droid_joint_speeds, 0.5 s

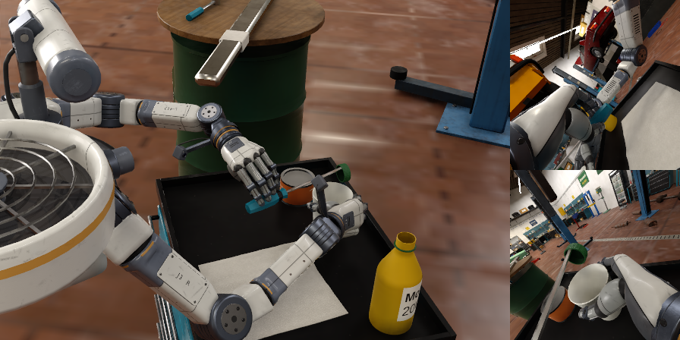R joints 30 29 -21 79 66 -32 42, 615 -132 999, 33 85 -41, 93 -36 2, 83, tips 15 -2 124, 21 96 125, 4 95 126, -13 93 122, -27 94 107. L joints 66 29 -71 91 -47 42 92, 424 -114 1079, 17 -68 -71, 37 72 -60, 18, tips 16 -28 124, 21 -62 126, 4 -60 125, -13 -53 120, -28 -57 109. Torso joints 636. Camera -227 -941 1829, 51 67 -54, 80 -59 3

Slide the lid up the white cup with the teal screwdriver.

[-0.01, 0.09, -0.01, 0.05, 0.06, 0.00, 0.02, 0.00, 0.000, -0.021, -0.002, 0.000, 0.018, -0.003, 0.000, 0.020, 0.000, 0.000, 0.024, 0.000, -0.002, 0.018, -0.008, 0.27, 0.20, -0.06, 0.11, 0.00, 0.52, 0.04, 0.96, 0.000, 0.000, 0.000, 0.000, 0.000, 0.000, 0.000, 0.000, 0.000, 0.000, 0.000, 0.000, 0.000, 0.000, 0.000, 0.002]
